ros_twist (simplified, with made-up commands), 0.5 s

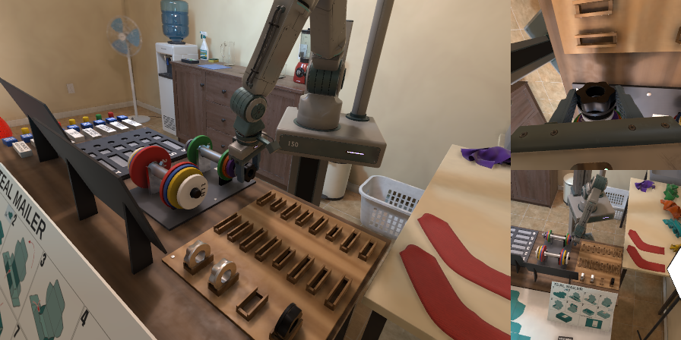R 336 -177 75, -27 -2 -96, 87 -44 -24, 57. Base. Camera 1057 -20 471, -87 -16 -47, -22 97 7

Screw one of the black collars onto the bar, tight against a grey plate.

twist: {linear: {x: -0.002, y: -0.003, z: -0.002}, angular: {x: -0.23, y: -0.46, z: 0.00}}
gripper: {position: 0.047}
cmd_vel: {linear: {x: 0.000, y: 0.000}, angular: {z: 0.000}}
